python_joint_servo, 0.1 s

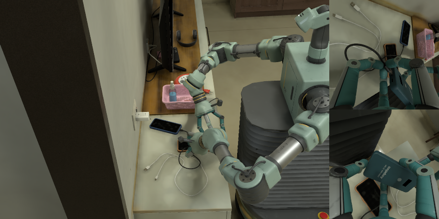R joints 68 35 -81 103 131 -79 51, 396 -15 131, -34 59 -73, 86 51 1, 76, tips 0 -49 146, 43 22 148, -36 19 148. L joints 73 44 -93 118 -142 51 12, 499 55 118, 38 -56 -73, 34 -65 68, 6, tips 0 13 133, 8 -6 132, -8 -7 132. Torso joints 49. Base. Camera 507 1217 1280, 6 -77 -63, -100 -2 -7
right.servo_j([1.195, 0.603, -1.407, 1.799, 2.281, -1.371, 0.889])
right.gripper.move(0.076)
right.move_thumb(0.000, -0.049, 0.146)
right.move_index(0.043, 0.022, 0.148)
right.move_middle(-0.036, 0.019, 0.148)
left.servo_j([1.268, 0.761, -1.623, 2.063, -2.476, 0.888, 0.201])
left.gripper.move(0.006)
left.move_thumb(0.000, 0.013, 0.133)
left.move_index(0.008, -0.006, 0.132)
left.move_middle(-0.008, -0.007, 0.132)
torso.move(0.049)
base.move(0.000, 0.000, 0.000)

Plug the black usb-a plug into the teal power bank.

right.servo_j([1.195, 0.604, -1.406, 1.800, 2.280, -1.370, 0.888])
right.gripper.move(0.061)
right.move_thumb(0.000, -0.042, 0.146)
right.move_index(0.028, 0.017, 0.146)
right.move_middle(-0.019, 0.012, 0.145)
left.servo_j([1.263, 0.761, -1.619, 2.071, -2.493, 0.891, 0.210])
left.gripper.move(0.000)
left.move_thumb(0.000, 0.008, 0.130)
left.move_index(0.005, -0.003, 0.129)
left.move_middle(-0.005, -0.003, 0.129)
